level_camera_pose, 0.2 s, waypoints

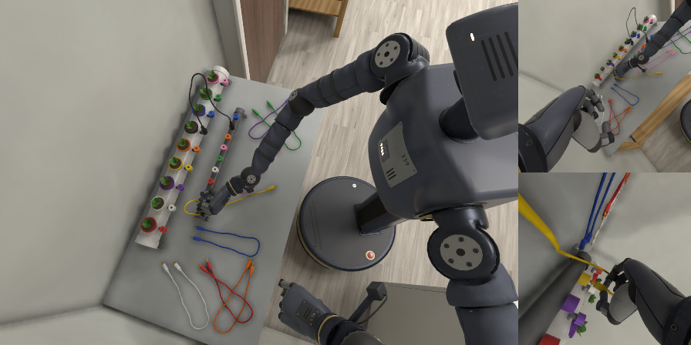R -283 1006 239, -98 18 13, -13 0 -99, 1, tips 19 35 106, 18 56 108, 7 45 63, -10 43 56, -22 42 51. L 54 705 -54, 0 100 0, 83 0 -56, 11, tips 17 -29 106, 17 -66 108, 6 -43 74, -10 -40 66, -22 -39 60. Base. Camera 1106, -5 94 33, 100 5 0
R429751310402518513487500401001t500500500i500500500m500500500r500500500l500500500 L514676237500600500583500444011t500500500i500500500m500500500r500500500l500500500 B500500500

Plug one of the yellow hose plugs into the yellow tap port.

R428750309402517513487500401000t503518490i504483488r500499500
